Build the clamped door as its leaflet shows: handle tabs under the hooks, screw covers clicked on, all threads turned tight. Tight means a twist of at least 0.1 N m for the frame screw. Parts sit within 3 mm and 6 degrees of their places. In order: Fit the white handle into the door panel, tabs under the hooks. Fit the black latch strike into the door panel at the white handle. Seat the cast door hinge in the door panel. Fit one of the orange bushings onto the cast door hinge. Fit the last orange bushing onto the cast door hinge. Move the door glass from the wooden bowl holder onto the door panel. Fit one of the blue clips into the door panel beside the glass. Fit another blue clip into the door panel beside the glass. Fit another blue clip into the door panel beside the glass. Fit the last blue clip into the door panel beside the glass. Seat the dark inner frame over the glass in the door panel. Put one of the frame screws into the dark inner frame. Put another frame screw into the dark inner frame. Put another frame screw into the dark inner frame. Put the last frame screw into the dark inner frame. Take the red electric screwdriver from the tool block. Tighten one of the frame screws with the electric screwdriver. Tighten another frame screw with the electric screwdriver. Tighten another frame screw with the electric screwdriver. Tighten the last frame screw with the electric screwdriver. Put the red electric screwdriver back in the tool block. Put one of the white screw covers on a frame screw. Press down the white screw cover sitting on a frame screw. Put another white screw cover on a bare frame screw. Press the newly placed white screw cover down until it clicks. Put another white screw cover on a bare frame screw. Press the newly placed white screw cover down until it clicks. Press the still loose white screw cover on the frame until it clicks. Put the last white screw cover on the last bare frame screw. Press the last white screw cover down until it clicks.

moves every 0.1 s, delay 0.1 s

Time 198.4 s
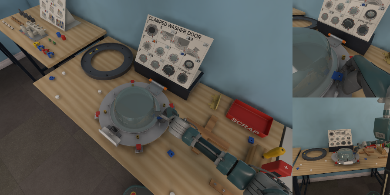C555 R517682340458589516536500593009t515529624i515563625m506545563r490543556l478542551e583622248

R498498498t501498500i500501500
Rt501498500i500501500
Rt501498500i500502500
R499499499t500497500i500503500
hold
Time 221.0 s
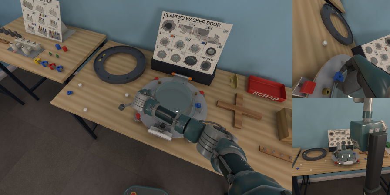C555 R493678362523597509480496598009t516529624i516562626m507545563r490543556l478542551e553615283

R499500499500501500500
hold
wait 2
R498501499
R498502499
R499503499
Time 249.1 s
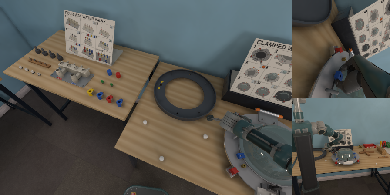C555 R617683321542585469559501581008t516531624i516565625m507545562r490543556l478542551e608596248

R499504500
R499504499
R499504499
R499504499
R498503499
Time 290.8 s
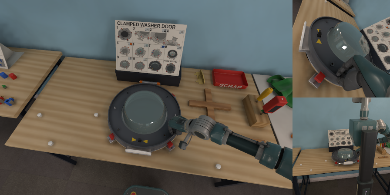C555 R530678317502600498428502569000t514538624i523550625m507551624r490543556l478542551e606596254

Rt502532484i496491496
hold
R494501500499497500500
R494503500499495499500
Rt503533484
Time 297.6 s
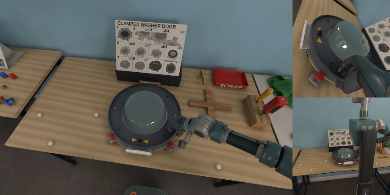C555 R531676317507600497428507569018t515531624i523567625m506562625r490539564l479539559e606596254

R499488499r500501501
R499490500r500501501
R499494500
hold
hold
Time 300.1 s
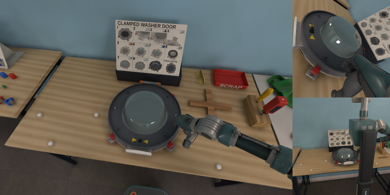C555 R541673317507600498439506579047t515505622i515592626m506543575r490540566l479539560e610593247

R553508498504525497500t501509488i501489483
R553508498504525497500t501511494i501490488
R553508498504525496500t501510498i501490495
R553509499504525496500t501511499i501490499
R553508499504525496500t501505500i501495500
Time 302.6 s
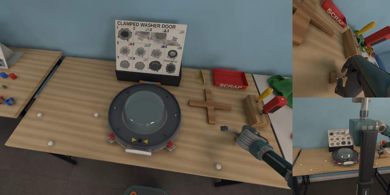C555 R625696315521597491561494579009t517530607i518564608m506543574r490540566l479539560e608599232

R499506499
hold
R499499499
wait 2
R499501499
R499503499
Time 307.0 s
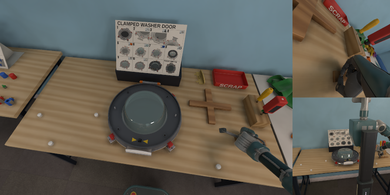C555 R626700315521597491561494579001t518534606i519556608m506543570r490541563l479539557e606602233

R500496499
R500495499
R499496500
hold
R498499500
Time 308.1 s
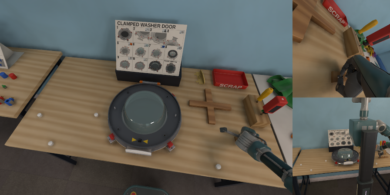C555 R626698315521597491561494579001t518534606i519556608m506543570r490541563l479539557e607601232

R496484501499499500500
R492480503499497500500
R482477510500494500500
R472476516500490500500
R460477523500485500500
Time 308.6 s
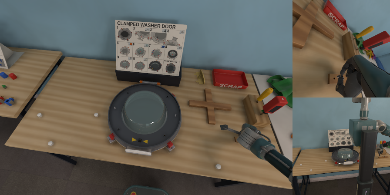C555 R622689317522597492557494582001t518534606i519556608m506543570r490541563l479539557e610597231

R453479528500482500500
R448479531500481500500e498501517
R446479532499480501500
R446479533499479501500
R446480532500479501500
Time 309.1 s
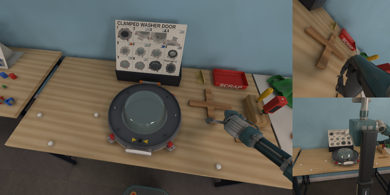C555 R598678332523597499529494596001t518534606i519556608m506543570r490541563l479539557e610597238

R446482532500480500500
R446486532500480500500e488505530
R445491534500479500500
R445495534500479501500
R445499534500479501500
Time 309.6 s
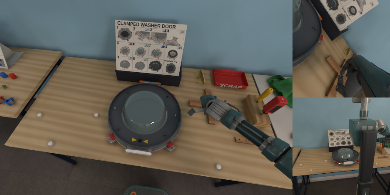C555 R571670349522597507492494599001t518534606i519556608m506543570r490541563l479539557e603600253

R445502534500479500500
R445505534500478500500e472501540
R446507533500479501500e470497541
R452507530500481501500e470495538
R458507525500484500500e471496533
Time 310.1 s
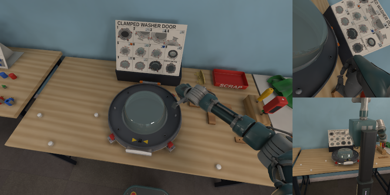C555 R542672367518597515455495589001t518534606i519556608m506543570r490541563l479539557e590602272

R470505518501488500500e478496524
R481503510501493501500
R491500504500497501500
R497500500500499500500
hold
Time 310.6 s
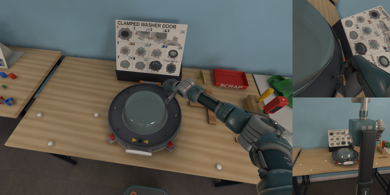C555 R528674376514597518439494579001t518534606i519556608m506543570r490541563l479539557e580600283

hold
R498501498
R497503496
R497506495
R497507495
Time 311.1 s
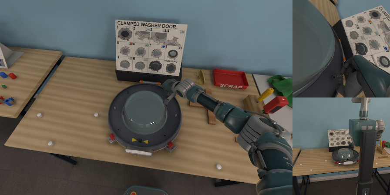C555 R528675376514597518439494579001t518534606i519556608m506543570r490541563l479539557e579601283

R498507497
R499505500
R500504502
R501504503
R500504502
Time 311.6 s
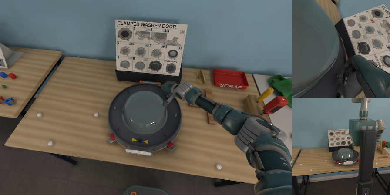C555 R528678375514597518439494579001t518534606i519556608m506543570r490541563l479539557e578602283

R499504501
R499504499
R499503498
hold
hold
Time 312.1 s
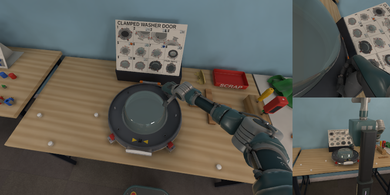C555 R528681376514597518439494579001t518534606i519556608m506543570r490541563l479539557e577603283

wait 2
R499498499t499500500i500499500
Rt500499500i500501500
Rt500498500i500502500
R499498499t501497501i500503500
Rt500497500i499503500
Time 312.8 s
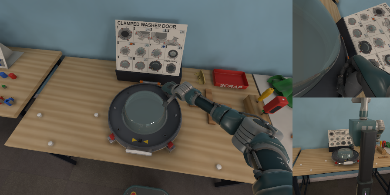C555 R528680376514597518439494579002t518533606i518557608m506543570r490541563l479539557e577603283

R499498499t500495500i499506500m500500501r500500501l500500501
Rt499498500m500500502r500500502l500500502
hold
Rt500501500m500500502r500500502l500500502
Rm500500502
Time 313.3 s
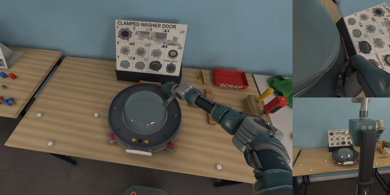C555 R528680376514597518439494579009t517529607i518564608m506543572r490541565l479539559e577603283

R499496499
R500493498
R507490494500503500500
R515490488500507500500
R528491481500513500500
R538493475500517500500
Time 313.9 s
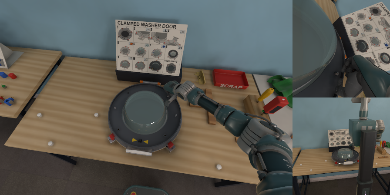C555 R531676374515597518443494582009t517529606i518564608m506543574r490541566l479539559e581602280

R547496471500521500500
R552499468501523499500
R553500467501524499500
R553499468500524499500
R553500468500524499500e520495469
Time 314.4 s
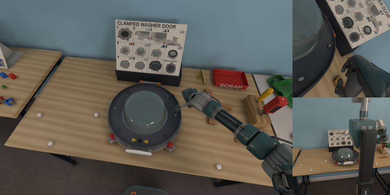C555 R556675360520597511476493597009t517529606i518564608m506543574r490541566l479539559e594605262

R554501468500523499500
R554503468500523500500
R553506468500523500500
R553508468500523499500
R553510468500523499500
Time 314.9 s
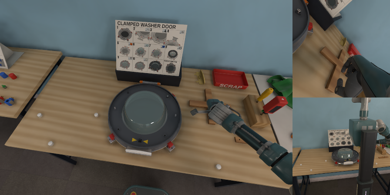C555 R585677343522597502519494598009t517529606i518564608m506543574r490541566l479539559e603603246

R553512468500523499500
R553512468500523499500e507494486
R553512468500524499500e506494488
R552511470500523500500e505495490
R547511472500521500500
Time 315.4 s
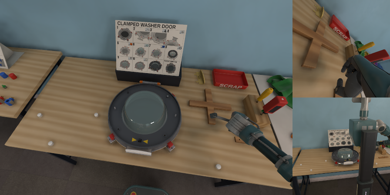C555 R614683327522597492557494582009t517529606i518564608m506543574r490541566l479539559e607600237

R541508476500518499500
R528506482500513499500
R518503488500508499500
R507501494
hold
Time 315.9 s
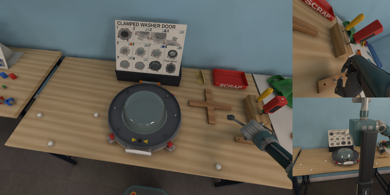C555 R632688316518597486578494562009t517529606i518564608m506543574r490541566l479539559e608600234

R499499499
R499499499
R499500499
R501505497
R503512494
R504518492501501500500
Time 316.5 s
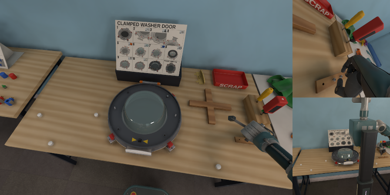C555 R634690315519597486578494562009t517529606i518564608m506543574r490541566l479539559e608600234

R503520494
R502517496
R500512498
R499506499
hold
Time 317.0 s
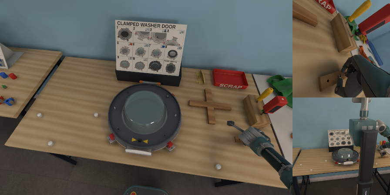C555 R635698313518597486579494561009t517529606i518564608m506543574r490541566l479539559e605604235

hold
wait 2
R499501500
R499504500500499500500
R499505500
R499503499
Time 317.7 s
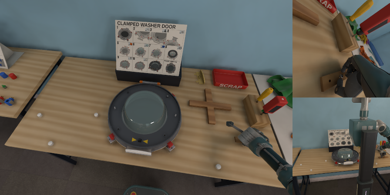C555 R635700314518597486578494562009t517529606i518564608m506543574r490541566l479539559e604605236

R499499499
hold
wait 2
Rt500500501
hold
R500499498
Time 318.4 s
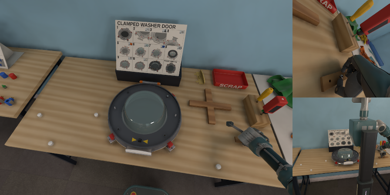C555 R635700314518597486578494562009t517530606i518564608m506543574r490541566l479539559e604606236

R500499497t501499501
R500499497
hold
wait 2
Rt499505500i500495500
hold
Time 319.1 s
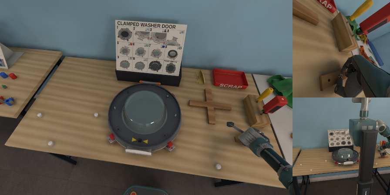C555 R636699313518597486578494562009t518530607i518564608m506543574r490541566l479539559e604605235

R499499499i501494500
Ri501494500
Ri501494500
Rt500499499i500499499
Ri500499499m500500499r500500499l500500499
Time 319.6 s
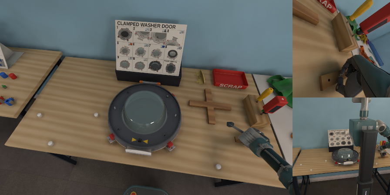C555 R636699313518597486578494562001t517534607i519557609m506543574r490541566l479539559e604605235

R499500499m500500498r500500498l500500498
Rt500502499i500497499
Rm500500498r500500498
Rm500500498l501500499
R499500499
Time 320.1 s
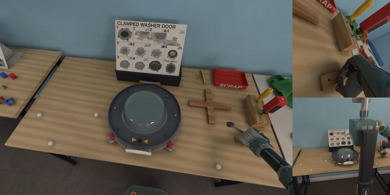C555 R636700313518597486578494562001t517534606i519556608m506543572r490541564l478539558e604605235

hold
R499500499
hold
hold
hold
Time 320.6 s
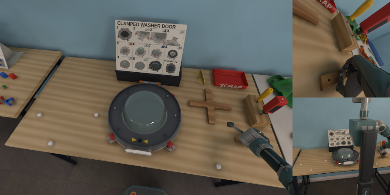C555 R636700313518597486578494562000t517534606i519556608m506543570r490541563l479539557e604605235

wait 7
R499498499
R499496499
R499495499
R499495499
hold
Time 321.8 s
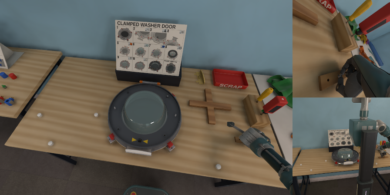C555 R636699313518597486578494562000t517534606i519556608m506543570r490541563l479539557e604605235

hold
hold
R499497500
R499495500
R499492499
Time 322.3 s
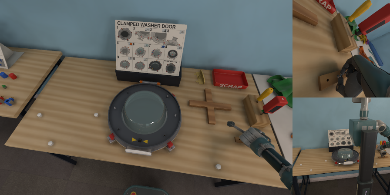C555 R636698313518597486578494562000t517534606i519556608m506543570r490541563l479539557e605604235

R498489499
R495484499500499500500
R490480500500498500500
R479477501500495500500t501500500
R467475501500492500500
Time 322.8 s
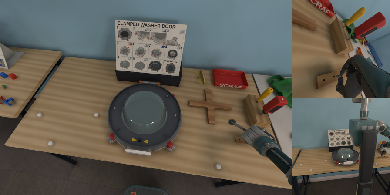C555 R633690313519597487577494564000t517534606i519556608m506543570r490541563l479539557e607601232

R453475501499488500500
R443476502499486500500
R438478503500485500500e504494498
R437478503500484500500
R437477503500484501500
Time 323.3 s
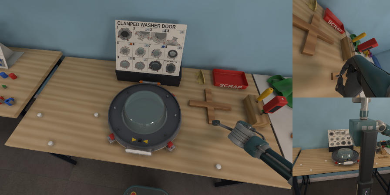C555 R607678315522597492560493580001t518534606i519556608m506543570r490541563l479539557e611596228

R436478502499484501500
R437478503499484500500
R437478503500484500500
R437478503500484501500e490512513
R437478503499485500500e489513517
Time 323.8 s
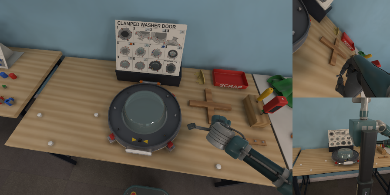C555 R574666316523597498535493594001t518534606i519556608m506543570r490541563l479539557e608600231

R436479503499485500500e485517520
R435482502500484500500e481520521
R435487502500483500500
R435491503500483500500
R434496503499484501500
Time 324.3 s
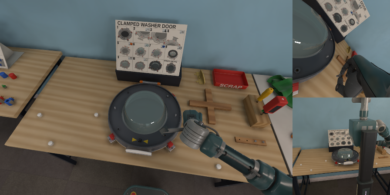C555 R541656318523597505506494600001t518534606i519556608m506543570r490541563l479539557e599610242

R434499503499484501500e468519526
R434501503500483500500e467516527
R434500503500483500500e465514526
R433500503500483501500e462512525
R433501503500483501500e462509524
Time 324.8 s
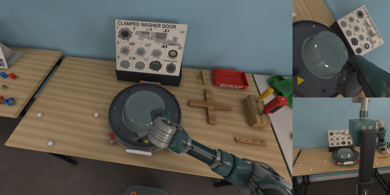C555 R507655320521597511477494597001t518534606i519556608m506543570r490541563l479539557e581620255

R436506503500484500500e462507522
R438511503500484500500e463506520
R442521502500485501500e465505515
R446528502500486501500
R454533501500488501500
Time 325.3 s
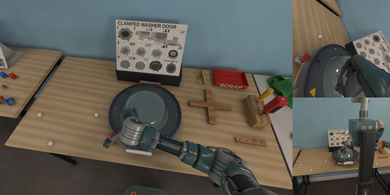C555 R475662322517597516450494586001t518534606i519556608m506543570r490541563l479539557e561624266

R462532501500490501500
R473525500500493501500
R483516500500496501500
R493508500
hold
